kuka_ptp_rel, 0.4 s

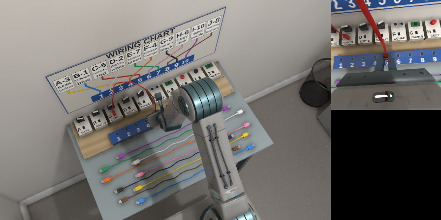R joints 4 43 6 125 8 -24 -10, 584 2 97, 58 0 -82, 1 -100 1, 11. Torso joints 592. Base. Camera 41 237 1358, 39 -20 -90, -44 -90 1

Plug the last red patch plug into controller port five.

PTP_REL {A1 0.17, A2 1.41, A3 0.17, A4 -0.28, A5 -0.09, A6 -1.34, A7 0.46}
GRIP(0.0)
